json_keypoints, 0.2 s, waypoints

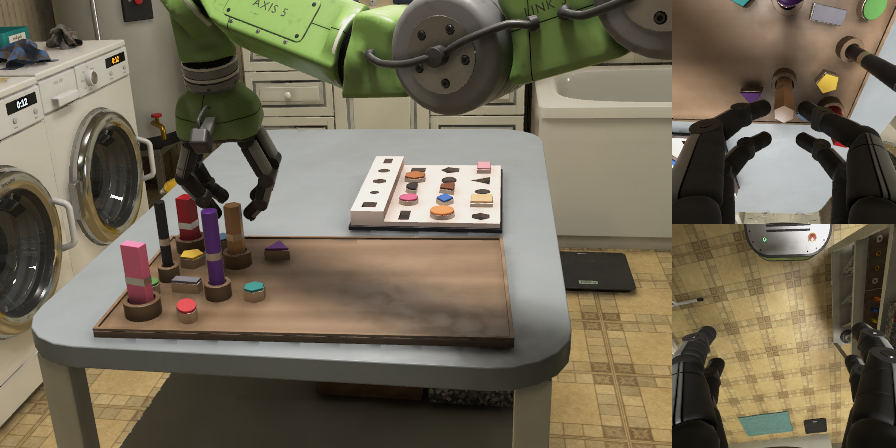R 388 -28 127, 0 0 -100, 0 100 0, 126, tips 18 -74 147, 18 74 147, -18 74 147, -18 -74 147. L 277 665 82, 22 4 -97, -21 98 0, 25, tips 18 21 146, 18 -21 146, -18 -21 146, -18 21 146. Base. Camera -523 235 401, 87 33 -37, 34 -94 -5
{"right": {"points": [387.9, -28.0, 247.1, 387.7, -101.2, 127.2, 387.7, 44.9, 127.0], "thumb": [18.4, -73.8, 146.7], "index": [18.4, 73.6, 146.7], "middle": [-18.4, 73.6, 146.7], "ring": [-18.4, -73.6, 146.7]}, "left": {"points": [250.8, 659.3, 199.4, 272.8, 686.8, 82.4, 282.2, 642.4, 82.5], "thumb": [18.4, 20.6, 146.2], "index": [18.4, -20.8, 146.4], "middle": [-18.4, -20.5, 146.5], "ring": [-18.4, 20.9, 146.4]}, "base": [0.0, 0.0, 0.000]}

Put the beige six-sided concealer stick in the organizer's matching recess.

{"right": {"points": [387.4, -28.7, 247.3, 387.2, -101.8, 127.3, 387.2, 44.3, 127.3]}, "left": {"points": [250.6, 658.9, 199.1, 273.3, 683.0, 82.2, 281.4, 646.1, 82.2], "thumb": [18.4, 16.1, 146.2], "index": [18.4, -15.8, 146.4], "middle": [-18.4, -15.5, 146.5], "ring": [-18.4, 15.9, 146.4]}, "base": [-0.1, 0.6, -0.001]}
